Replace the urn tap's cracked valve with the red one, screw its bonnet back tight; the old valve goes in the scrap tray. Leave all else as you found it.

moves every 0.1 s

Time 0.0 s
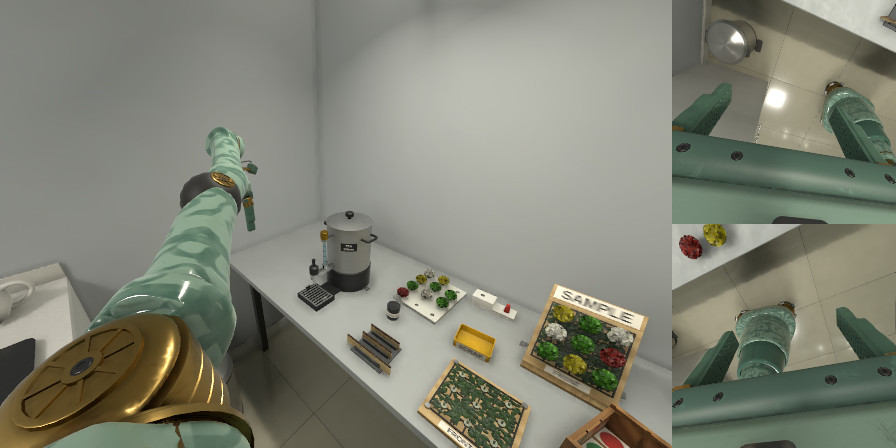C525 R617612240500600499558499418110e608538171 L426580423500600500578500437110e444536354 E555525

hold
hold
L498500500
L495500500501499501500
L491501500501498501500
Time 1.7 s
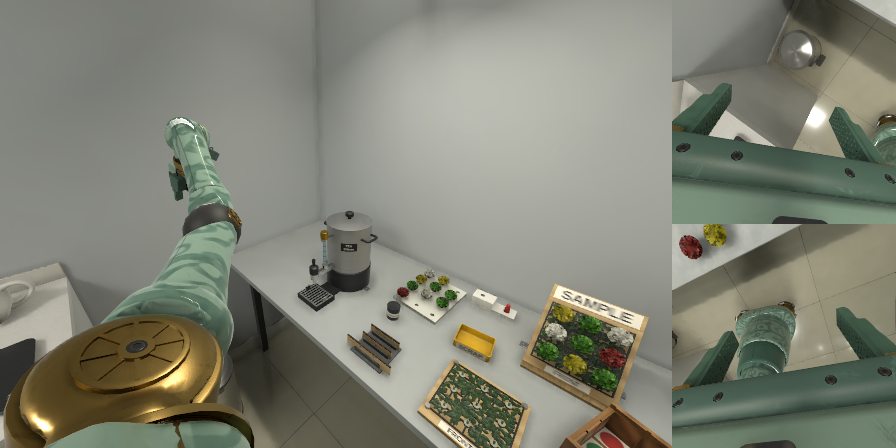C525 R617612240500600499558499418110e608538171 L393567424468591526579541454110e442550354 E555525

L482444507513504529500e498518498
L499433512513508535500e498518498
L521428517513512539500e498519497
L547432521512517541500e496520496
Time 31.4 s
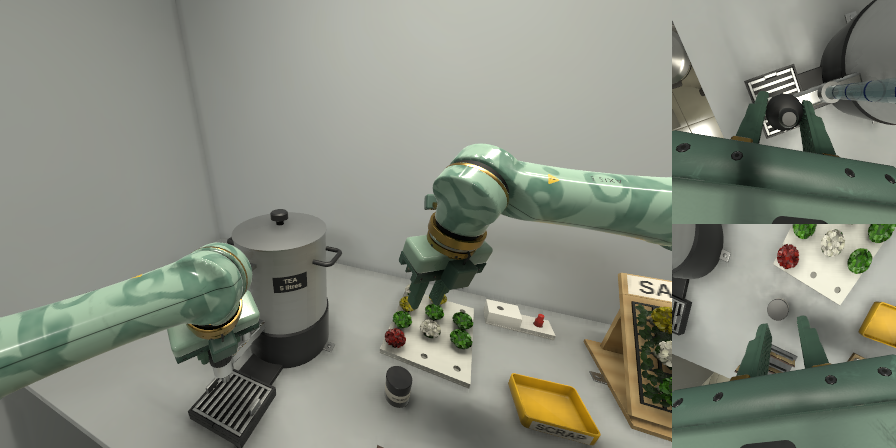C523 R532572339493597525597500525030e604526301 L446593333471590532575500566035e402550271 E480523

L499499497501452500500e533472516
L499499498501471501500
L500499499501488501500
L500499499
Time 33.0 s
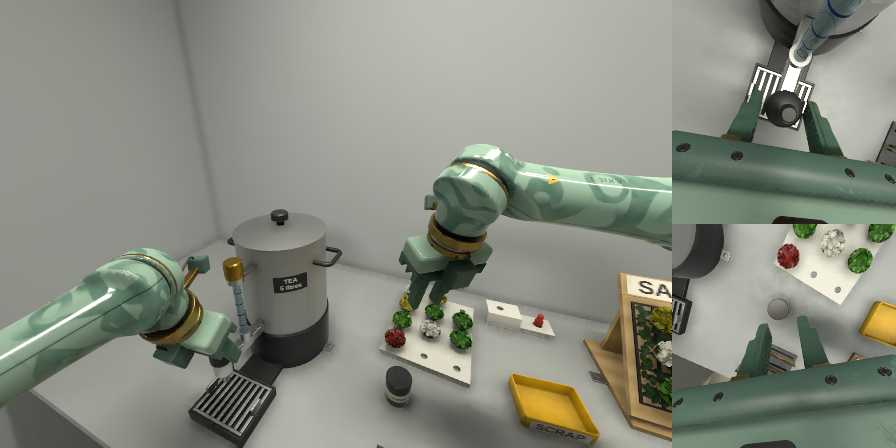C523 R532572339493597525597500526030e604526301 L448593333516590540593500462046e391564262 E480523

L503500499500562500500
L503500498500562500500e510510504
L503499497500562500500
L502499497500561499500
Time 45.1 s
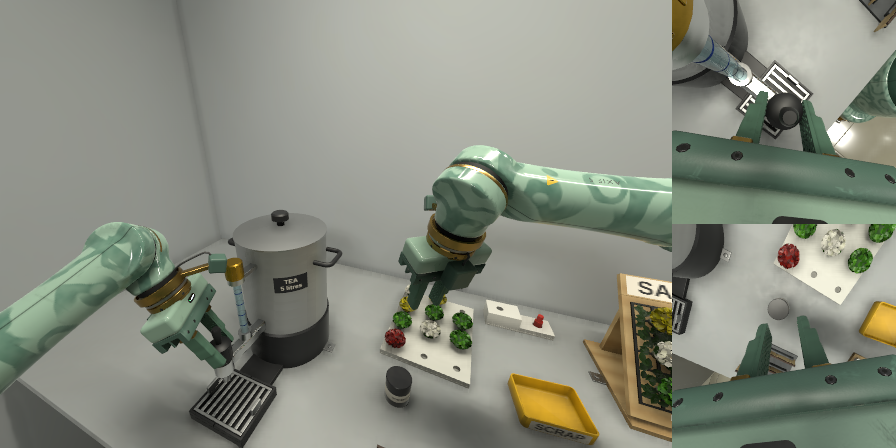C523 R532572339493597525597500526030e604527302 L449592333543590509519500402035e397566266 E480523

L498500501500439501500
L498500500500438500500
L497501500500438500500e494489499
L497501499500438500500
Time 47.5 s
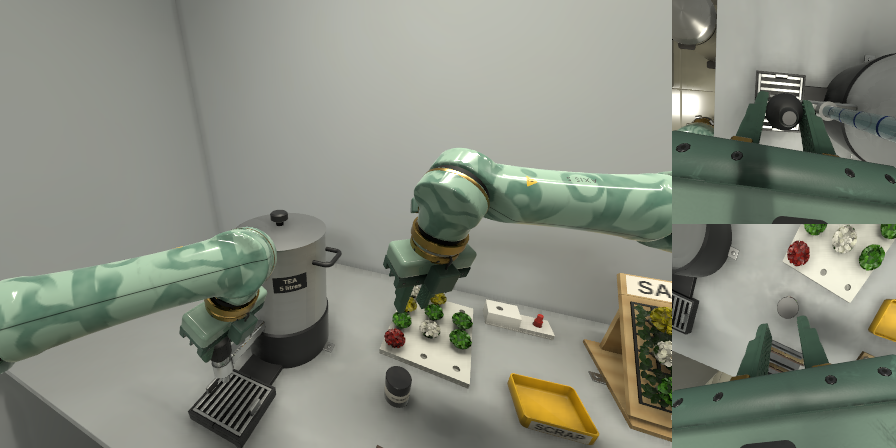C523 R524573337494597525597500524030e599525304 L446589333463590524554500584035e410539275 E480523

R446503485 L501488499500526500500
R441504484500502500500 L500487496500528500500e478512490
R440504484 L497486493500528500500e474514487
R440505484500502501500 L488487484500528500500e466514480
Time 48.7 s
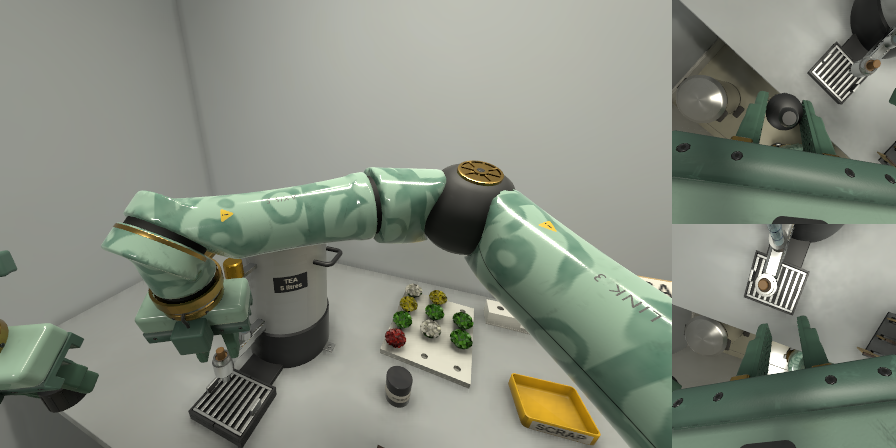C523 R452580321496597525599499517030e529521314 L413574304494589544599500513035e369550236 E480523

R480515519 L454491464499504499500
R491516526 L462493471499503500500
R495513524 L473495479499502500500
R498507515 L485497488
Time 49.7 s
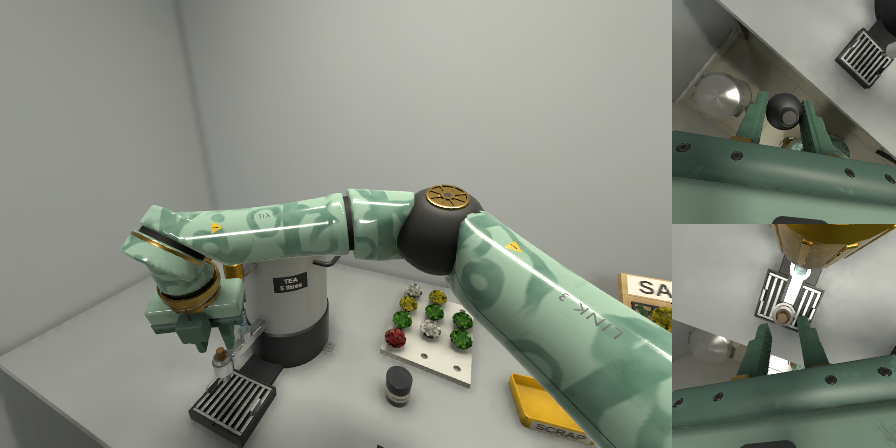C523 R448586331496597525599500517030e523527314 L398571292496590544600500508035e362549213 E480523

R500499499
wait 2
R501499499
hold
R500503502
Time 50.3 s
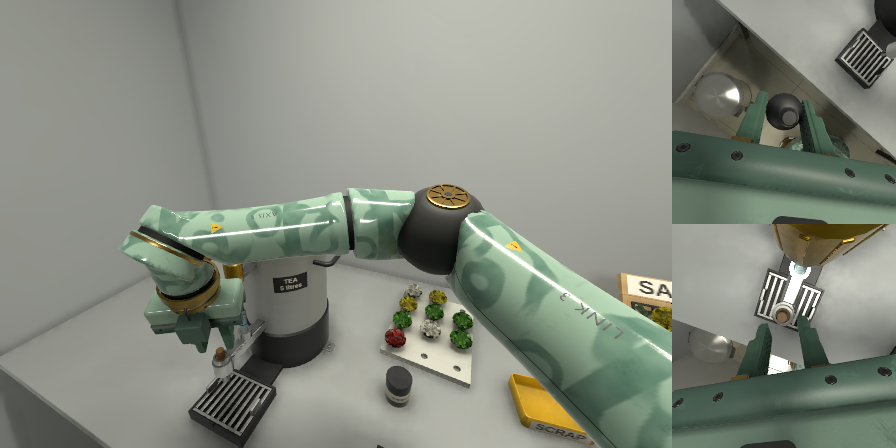C523 R448586330496597525599500516030e523527314 L398571292496590544600500508035e362549213 E480523

R499511505
R498516506
R499516504
R500511501
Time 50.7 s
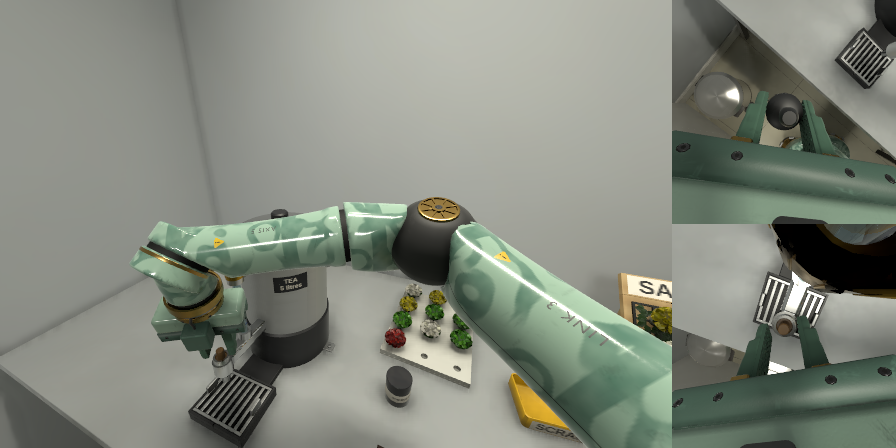C523 R448592332496597525599500516030e522530314 L398571292496590544600500508035e363549213 E480523

R501505499
hold
hold
hold
R500499500500500500470
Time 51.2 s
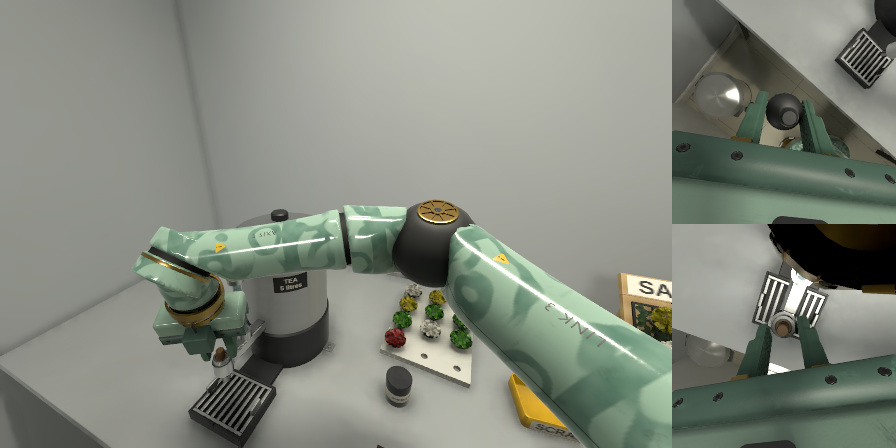C523 R448593332496597525599500517030e522531314 L398571292496590544600500508035e362549213 E480523

hold
hold
hold
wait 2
R500489499
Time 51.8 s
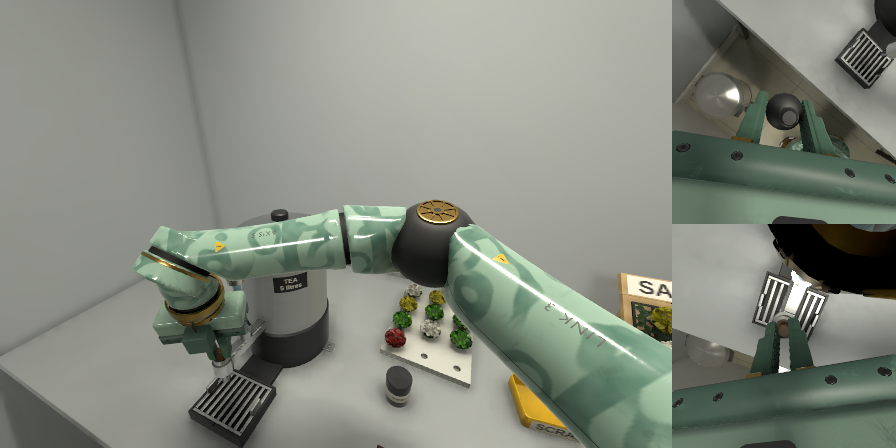C523 R448593332496597525599500516012e522531314 L398571292496590544600500508035e362549213 E480523

R500478499
R501472497
R501473491
R502477475e502487497
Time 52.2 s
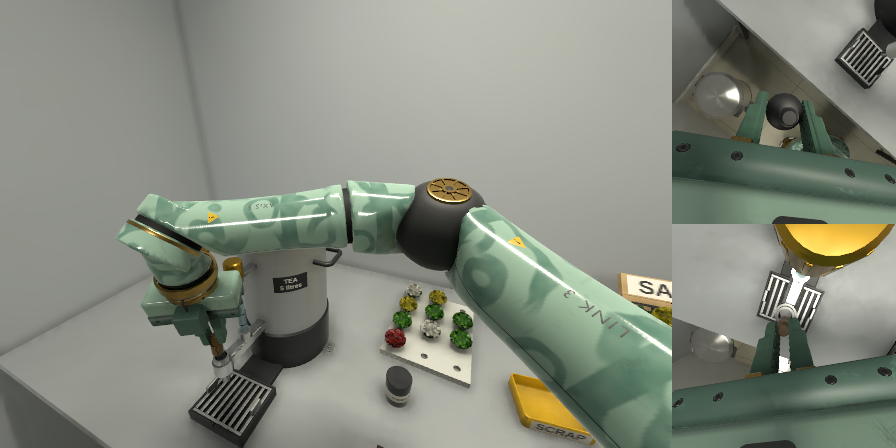C523 R448582330496597525599500516012e522525313 L398571292496590544600500508035e362549213 E480523

R506483461
R525490465500504500500
R545496478500508500500
R558501493499510499500
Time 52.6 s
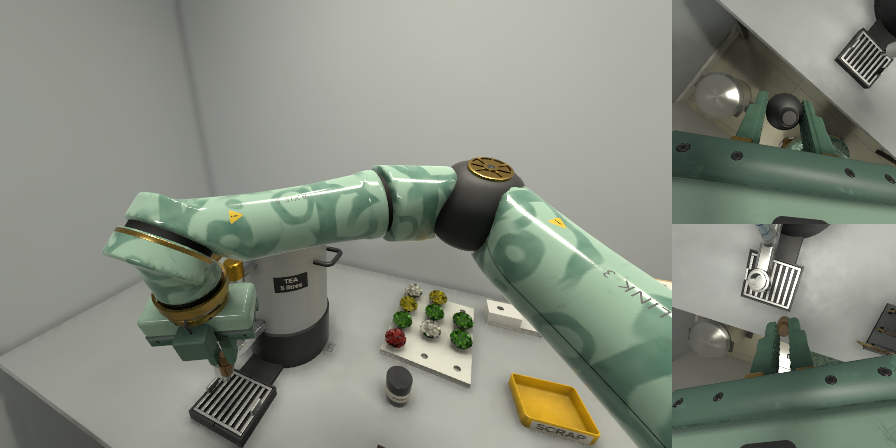C523 R460578318496596526600501510012e531520315 L398571292497590544600500508035e362549213 E480523

R562503502499510499500 L501499500
R563504506499510499500
R563505506500510499500e557505506
R563505506500511499500
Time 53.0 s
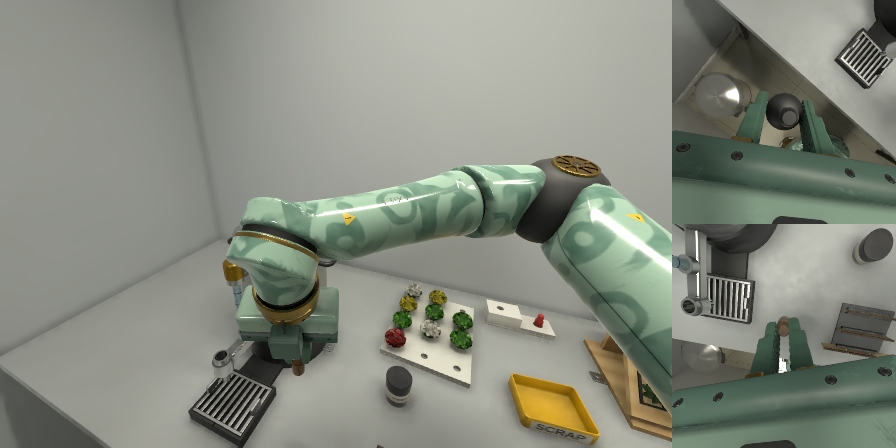C523 R486580320500596526600501496012e554521319 L398571293497590544600500508035e362549213 E480523

R564505506500511499500
R564505506499511499500
R563505506499511499500
R563504506500510499500
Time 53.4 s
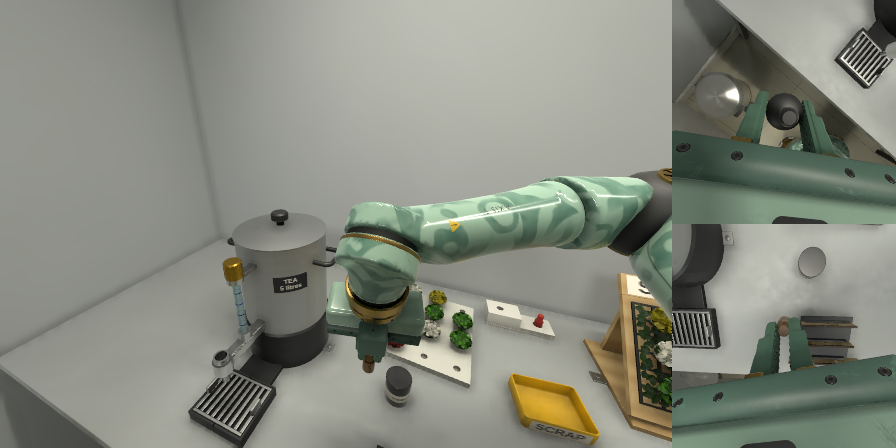C523 R509582322504597525598501482012e578523315 L398571293497590544600500508035e362549213 E480523

R563504506500510499500
R564505505500511499500
R564505506500511499500
R563504506500510499500
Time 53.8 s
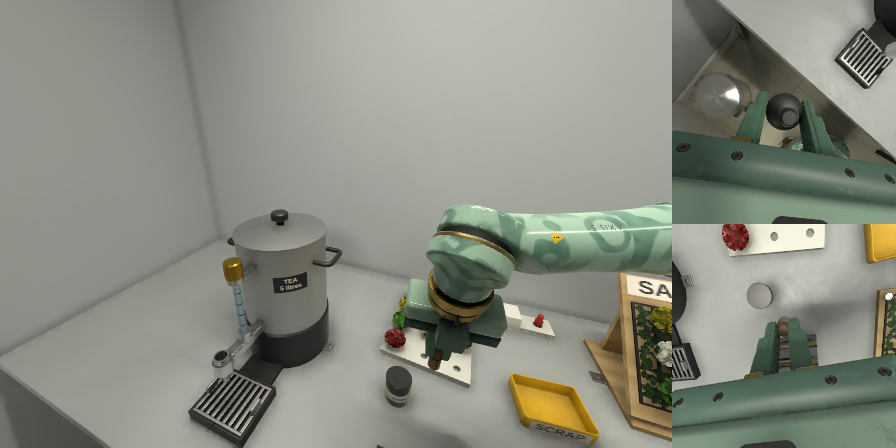C523 R538584325508597525594501467012e603529303 L398571293497590544600500508035e362549213 E480523

R563504506500510499500
R563506505500511499500
R562508505500511499500
R558511504500509499500
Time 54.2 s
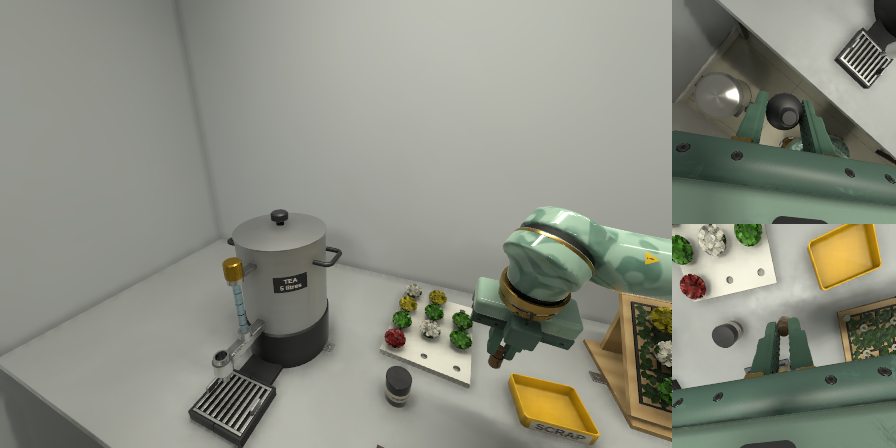C523 R563587327511597523589501453012e620540285 L398571293496590544600500508035e362549213 E480523

R553516502500506499500
R546520501500504498500
R541523500
R538526499
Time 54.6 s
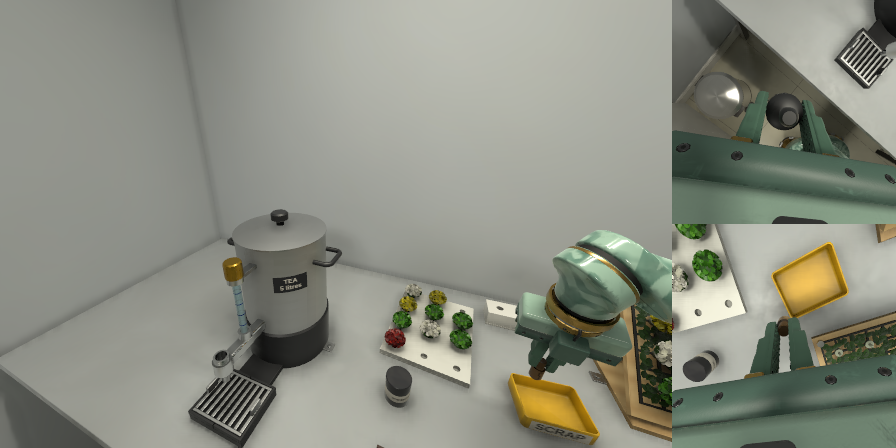C523 R582595328513597522586500450012e628551270 L398571293496590544600500508035e362549213 E480523

R536528499e508521467
R531525499e505514474
R524519499e503506481
R514511498
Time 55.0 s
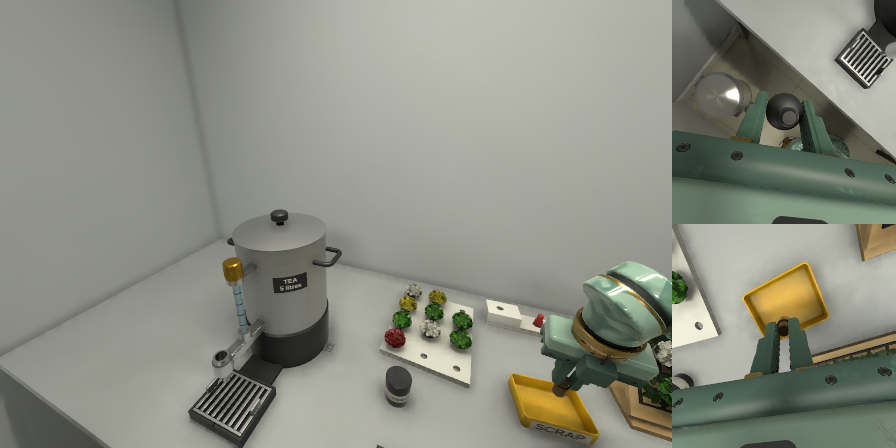C523 R593605327513597522586500449012e630557259 L398571293496590544600500508035e362550213 E480523

hold
hold
R500499500
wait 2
R502511504
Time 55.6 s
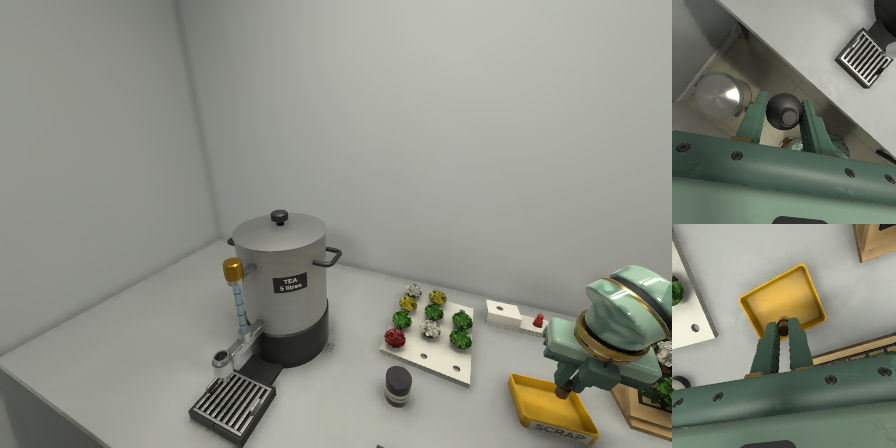C523 R594605327513597522586500449012e630557257 L398571293496590544600500508035e362550213 E480523

R503523508e500495505
R503529507e500494505
R501527504e500495504
R500521501e500497503
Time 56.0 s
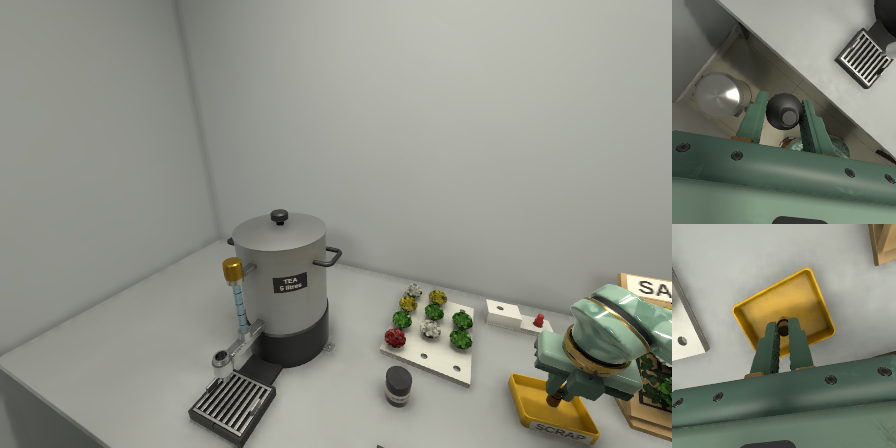C523 R595616330514597522586499449012e630555260 L398571293496590544600500508035e362549213 E480523

R500514500e500497502
R500507499e501497500
Re500499500
hold
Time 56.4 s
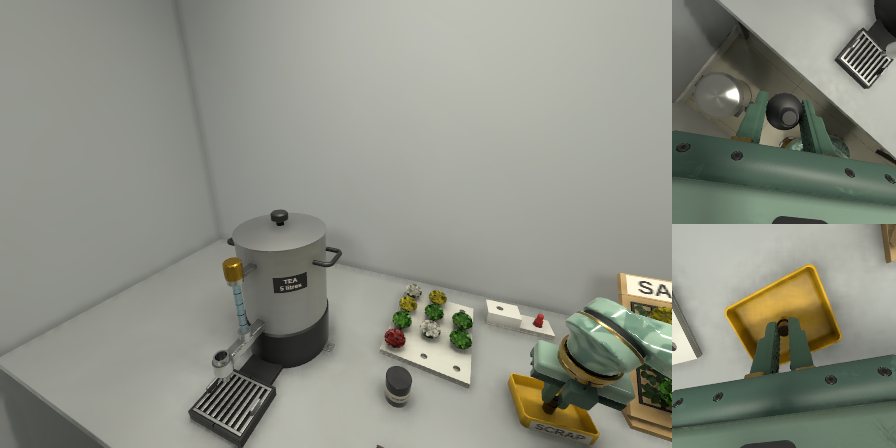C523 R595620330514597522586500449012e630554261 L398571293496590544600500508035e362549213 E480523

hold
R500499500500500501518
hold
R501499500500500500500
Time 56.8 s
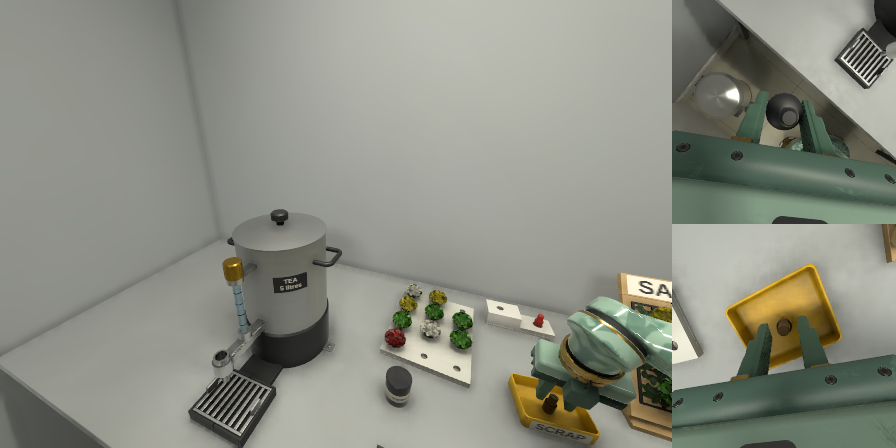C523 R595620330513597522586500449030e630554260 L398571293496590544600500508035e362549213 E480523

hold
R500500500
hold
R500497500
R500485499
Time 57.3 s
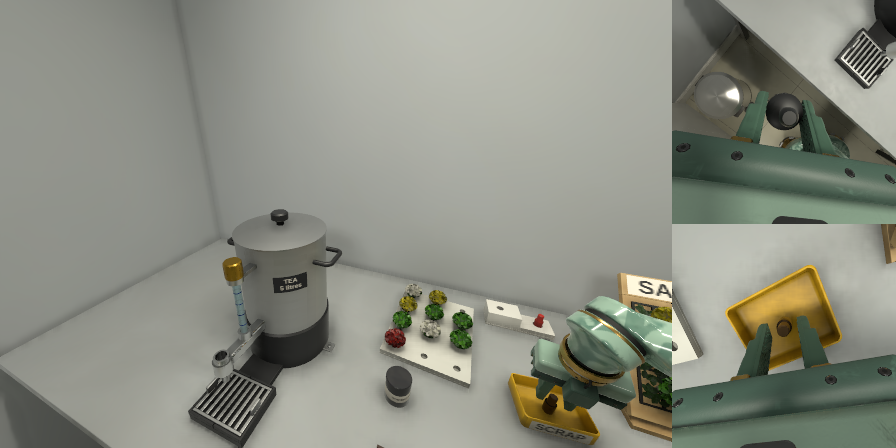C523 R595619330513597522586500449030e630554260 L398571293496590544600500508035e362549213 E480523

R500472499
R500459499
R502453502
R509456515501503499500
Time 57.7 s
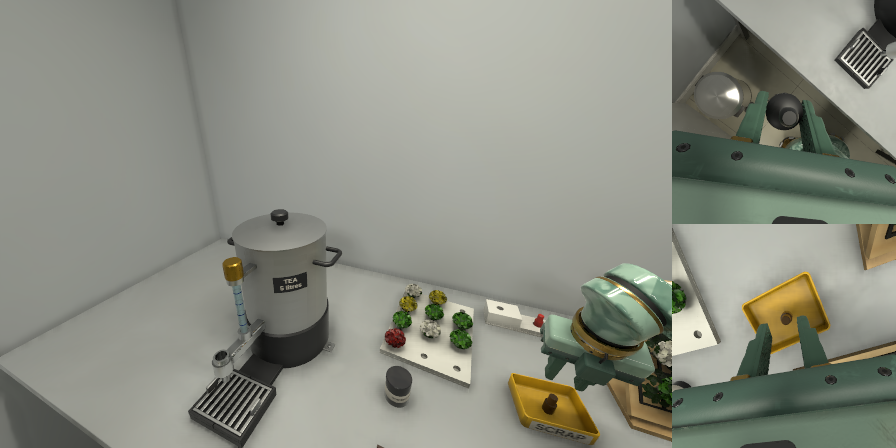C523 R595604330513597522586500450030e631552259 L398571293496590544600500508035e362549213 E480523

R517466531503507497500
R525485545505510496500
R530500553505511496500
R532509555506511496500
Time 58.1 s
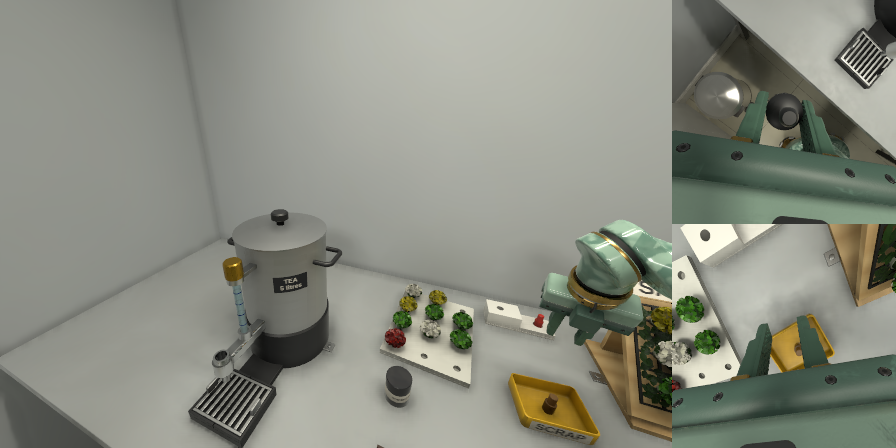C523 R605596347520595525579500439030e628548269 L398571293496590544600500508035e362549213 E480523

R531512553506511495500
R528513547
R525515541
R523517537502501499500e486494527
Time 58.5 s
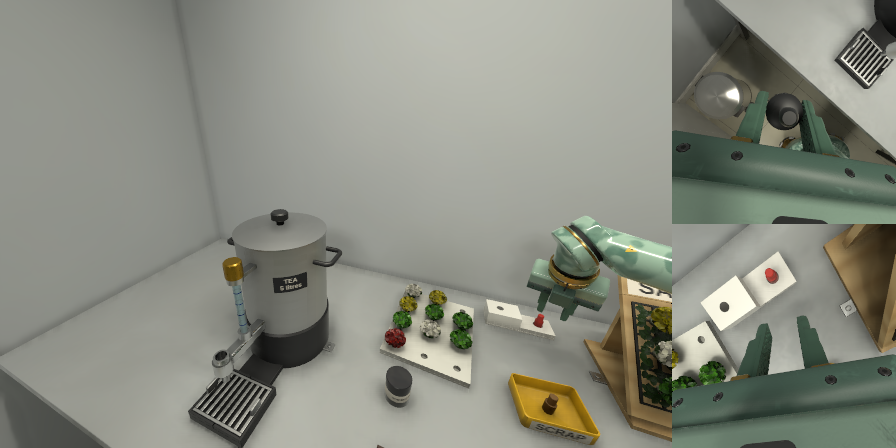C523 R616602367526593527573499432030e622546283 L398571292496590544600500508035e362549213 E480523

R522518535
R520515532
R516514525501499500500
R510508515
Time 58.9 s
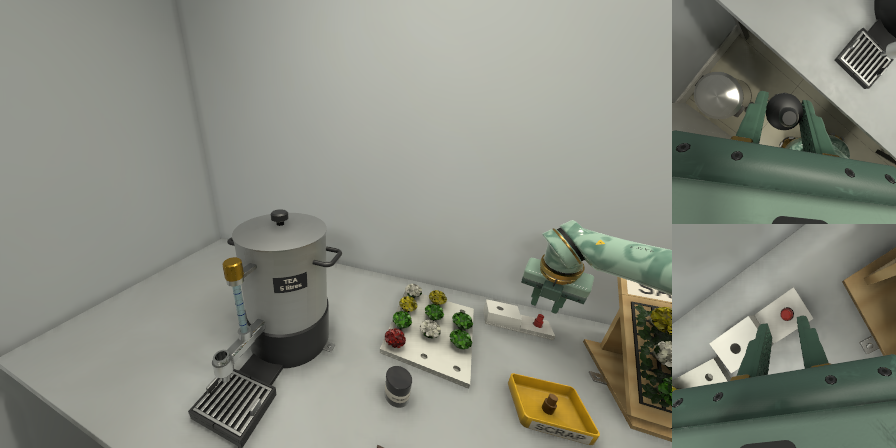C523 R624609380527592528573500431030e615545294 L398571293496590544600500508035e362549213 E480523

hold
hold
hold
R502511498
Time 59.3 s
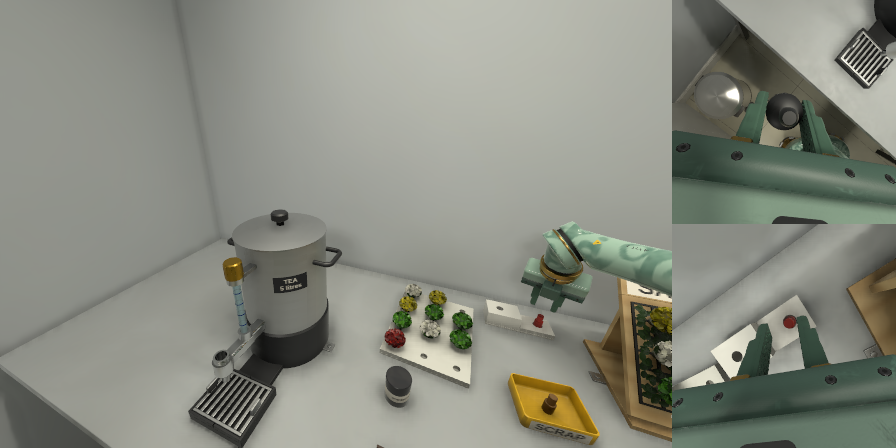C523 R625610381527592528573500432030e614546295 L398571293496590544600500508035e362549213 E480523

R504522497
R504525498
R501519499
R500510499
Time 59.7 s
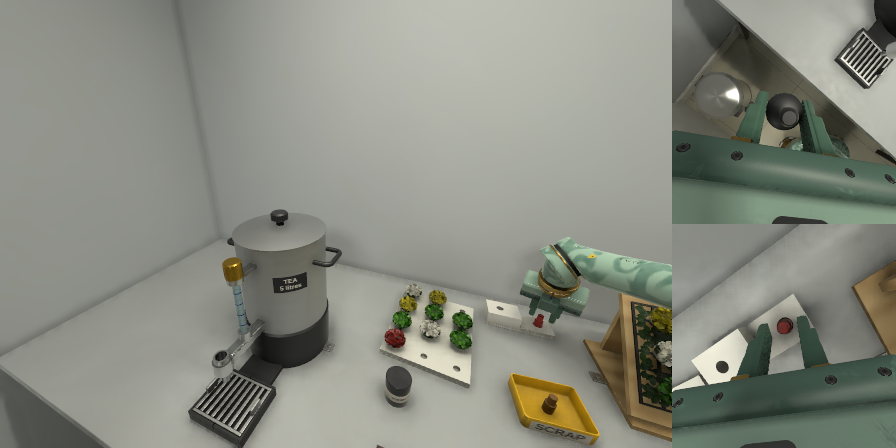C523 R626619381527592528573500432030e613548295 L398571293496590544600500508035e362549213 E480523

R500503499
hold
hold
R500499500500500500470
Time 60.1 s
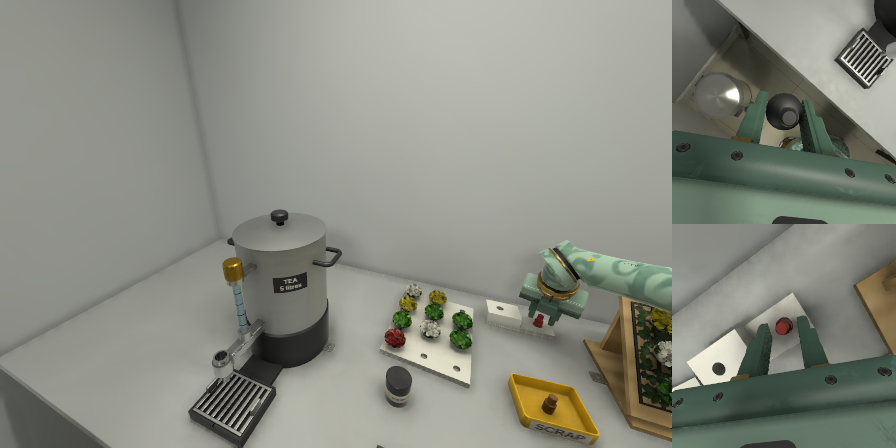C523 R626620381527592528573500432025e613549295 L398571293496590544600500508035e362549213 E480523

hold
hold
hold
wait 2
R500488499
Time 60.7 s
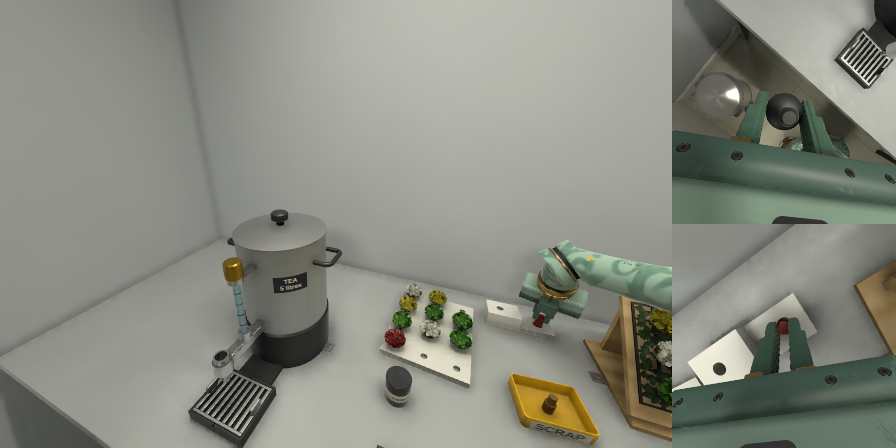C523 R626619381527592528573500432012e613548295 L398571293496590544600500508035e362549213 E480523

R500475499
R499467497
R496465494
R489458488
